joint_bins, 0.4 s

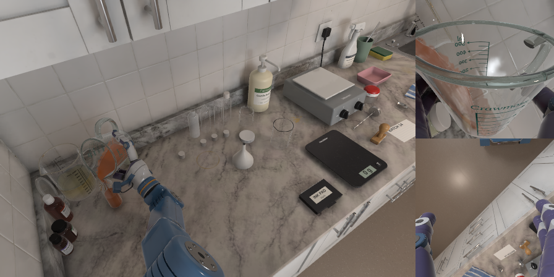R joints 161 0 70 0 -90 -90, 548 -224 1243, 0 0 -100, 0 100 0, 126, tips 0 -75 146, 12 74 147, -12 74 147. L joints 123 61 67 -5 68 128, 560 836 1087, 46 83 31, 26 -45 85, 92, tips 0 55 146, 12 -55 147, -12 -53 147. Torso joints 695. Camera 148 428 1606, 68 19 -70, 22 -97 -5

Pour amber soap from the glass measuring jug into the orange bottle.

128 128 128 128 128 128 255 128 128 128 128 128 128 128 128 128 129 128 129 129 129 129 156 128 128 128 128 128 128 128 128 128 128
